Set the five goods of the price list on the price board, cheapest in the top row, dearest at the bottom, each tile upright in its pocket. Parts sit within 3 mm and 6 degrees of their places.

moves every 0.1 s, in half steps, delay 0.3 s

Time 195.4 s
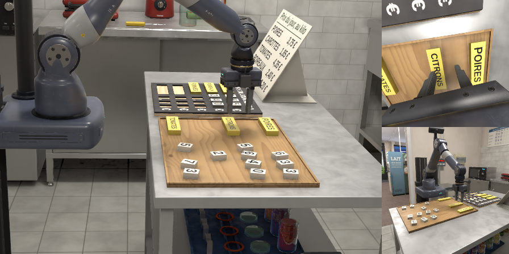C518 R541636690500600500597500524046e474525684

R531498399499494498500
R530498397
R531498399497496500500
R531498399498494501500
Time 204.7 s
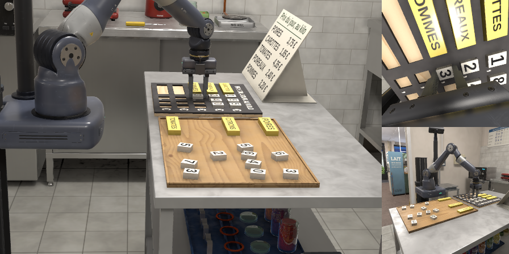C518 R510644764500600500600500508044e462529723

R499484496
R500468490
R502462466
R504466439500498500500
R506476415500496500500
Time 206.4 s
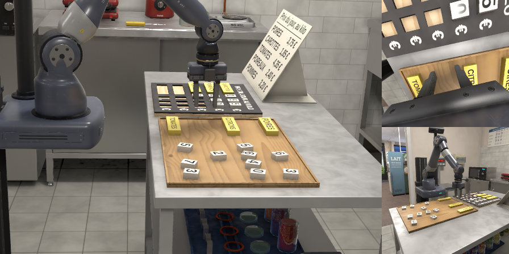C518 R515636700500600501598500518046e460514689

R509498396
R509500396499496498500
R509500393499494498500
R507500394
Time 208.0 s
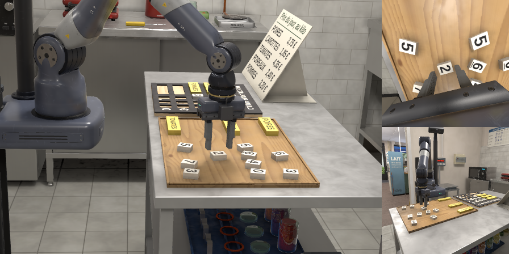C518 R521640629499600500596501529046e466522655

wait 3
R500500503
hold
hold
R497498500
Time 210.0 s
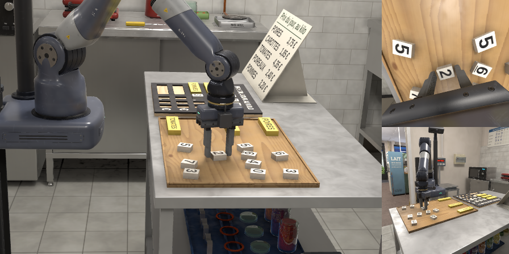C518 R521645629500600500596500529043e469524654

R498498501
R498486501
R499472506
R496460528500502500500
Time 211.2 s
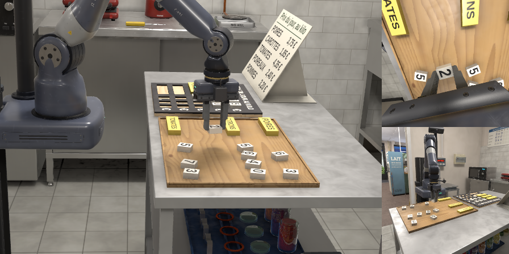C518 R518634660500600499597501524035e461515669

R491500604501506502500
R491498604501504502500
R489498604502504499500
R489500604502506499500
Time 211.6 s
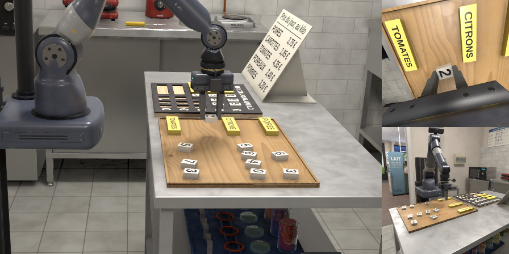C518 R517634683500600499598501520035e460514680

R490500606503506500500
R490498603503506500500
R490498603
R490500606500504500500
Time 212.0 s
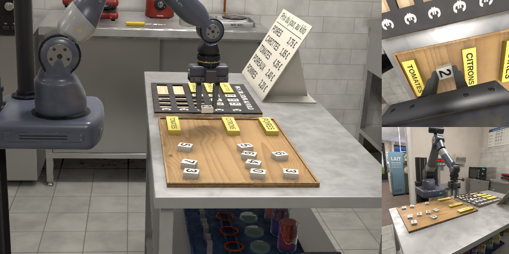C518 R515634706500600500599500516035e459514690

R489500604501506502500
R490500606503506500500
R491502600502506499500
R492510592
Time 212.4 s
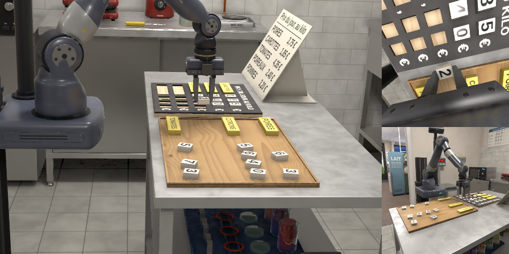C518 R513634729500600500599500512035e459516701

R492516579501504502500
R494522552
R497526525502502499500
R499518506
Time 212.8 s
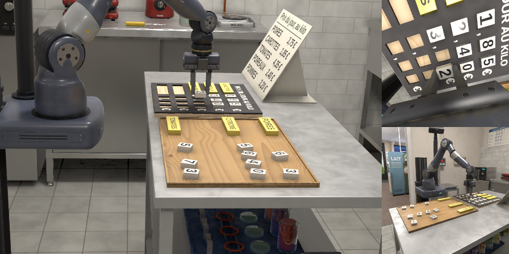C518 R511637748500600499600500509035e460521712

hold
hold
hold
hold
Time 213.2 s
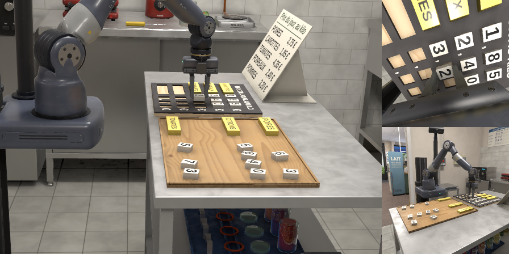C518 R511641750500600500600500508035e461523715

hold
R499498496
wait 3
R500500497
R500504497
R500506497
R500508497
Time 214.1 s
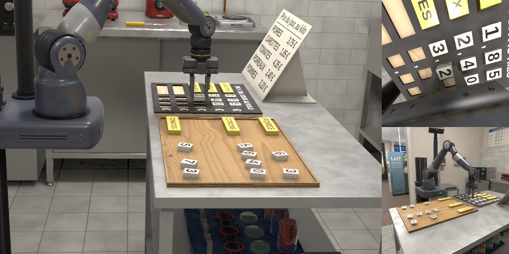C518 R511641750500600500600500508035e461523715

R500510497
R499510498
R499510498
hold
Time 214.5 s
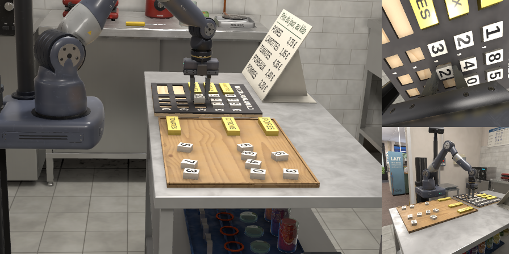C518 R512643750500600500600500508035e462524715

R498502497
hold
hold
R499498498
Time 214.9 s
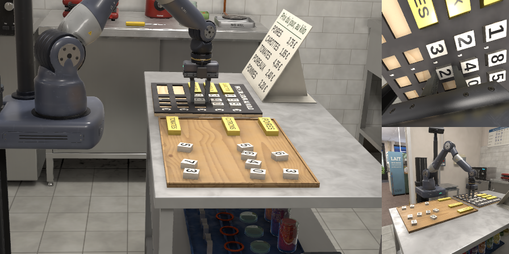C518 R512644750500600500600500508035e463525716

hold
hold
hold
R499498498500500500511
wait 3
R499496496
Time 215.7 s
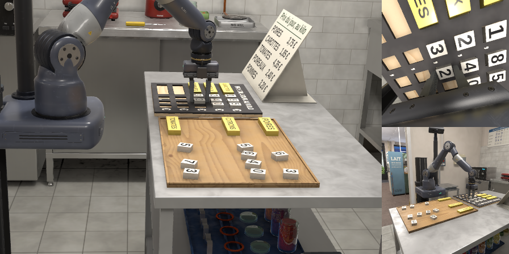C518 R512644750500600500600500508046e463525716

R501482494
R502468486
R509464458500502500500
R514468429500504500500
R519478405500504500500
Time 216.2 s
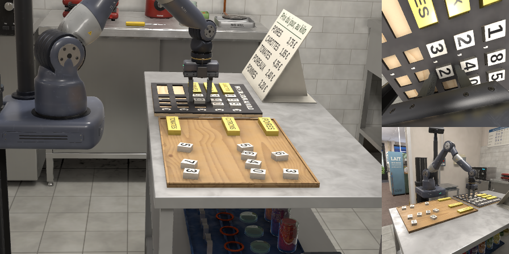C518 R512642749500600500600500508046e462523714

R520488397500504500500
R523496392500506500500
R523498392500506500500
R522498393
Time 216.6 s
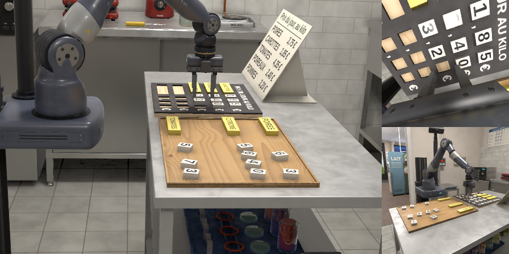C518 R515636733500600500600500506046e461518703

R522498393499504498500
R522500393499506498500
R522500390498506501500
R522500390498506501500
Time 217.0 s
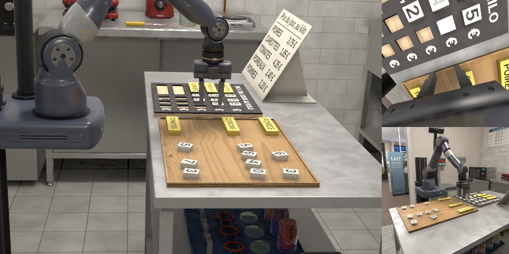C518 R520636710500600501600500502046e463517692

R522498393
R523498395499504498500
R523500395499506498500
R522500393499506498500
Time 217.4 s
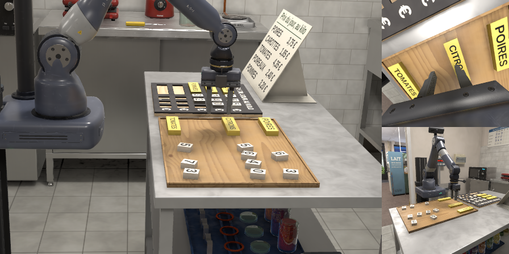C518 R525636687500600501600501498046e466518681

R522498393497506500500
R522498393
R522498393500504500500
R521500396500506500500
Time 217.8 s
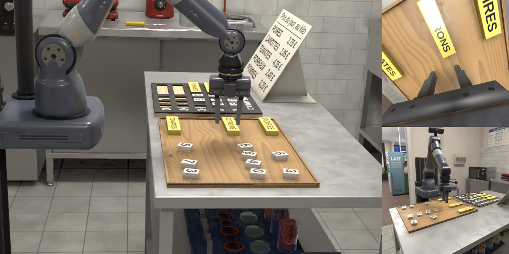C518 R530636664500600500600500494046e469520671

R522500393499506498500
R521498396499504498500
R521498396500504500500
R522500393500506500500
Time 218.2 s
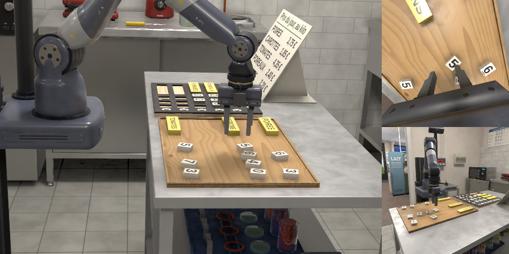C518 R536636637500600500599500490046e472526659

R521504396497506500500
R519506403497504500500
R517512420499504498500
R510518444
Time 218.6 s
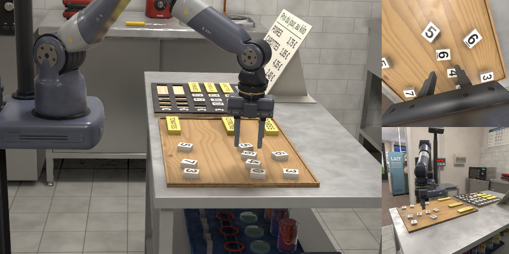C518 R540636617500600501599500486046e476534647

R505520471500502500500
R502510489
hold
hold
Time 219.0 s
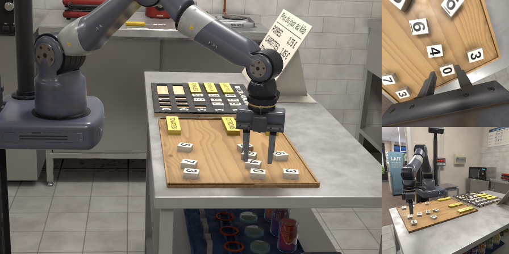C518 R543640601500600500599500484046e479543640

hold
hold
hold
R498498504
hold
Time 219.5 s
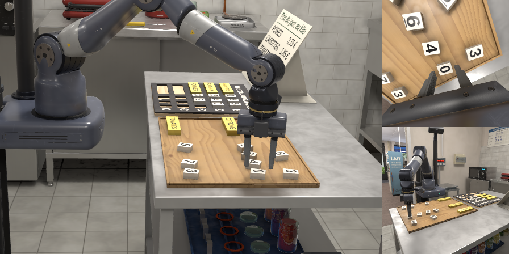C518 R543640601500600500599500484046e479543640

hold
hold
R497508500
R497516500
R497522500
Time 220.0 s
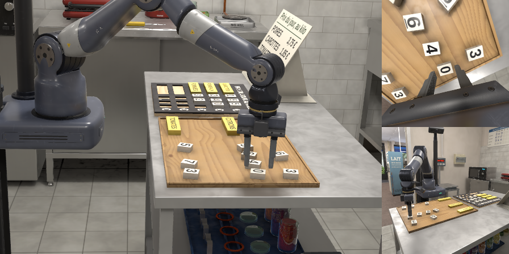C518 R543640601500600500599500484046e479543640

R498520501
R498512501
R498504501
hold
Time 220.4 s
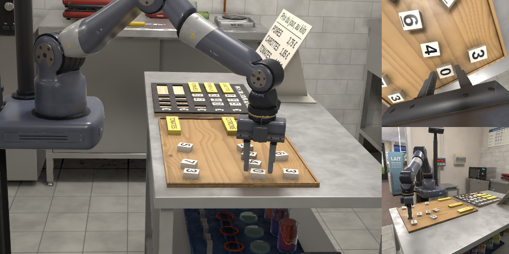C518 R543645601500600500599500484046e480545639

R497498500499500498480
hold
R498498501500500500500
hold
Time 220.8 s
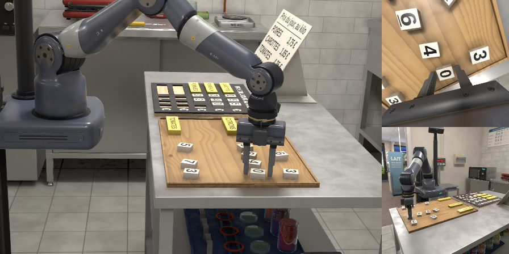C518 R543645601500600500599500484041e480545639

hold
hold
R498490501
R497474502
R495460519
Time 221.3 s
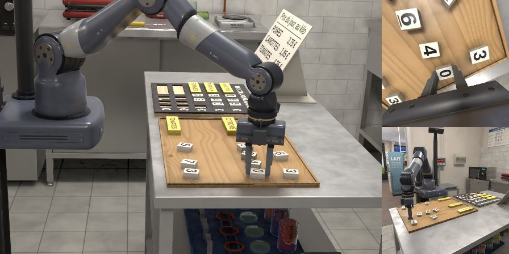C518 R543645601500600500599500484035e480545639

R486454548500498500500
R480458576500496500500
R477472595500494500500
R475486607500494500500
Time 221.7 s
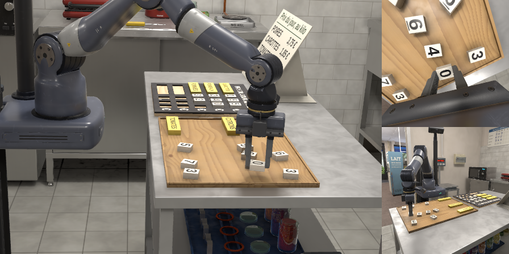C518 R542638606500600500599500484035e478539643

R474494608501496502500
R472496609501496502500
R472498609500494500500
R472498609502494499500
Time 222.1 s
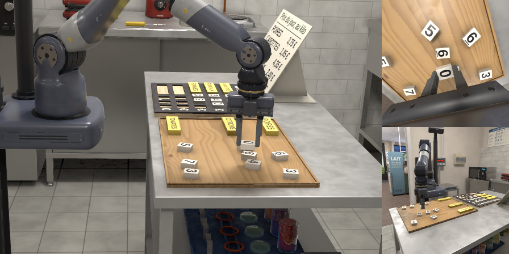C518 R537635628500600500599500488035e473528655

R474500608503494500500
R472500609501494502500
R474498608500494500500
R473498606
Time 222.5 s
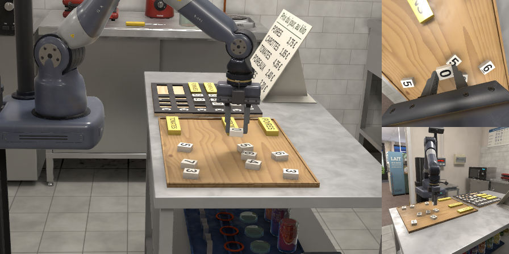C518 R532635652500600500600500492035e469521667

R474498608503496500500
R474498608503494500500
R472500609500494500500
R472498609500494500500
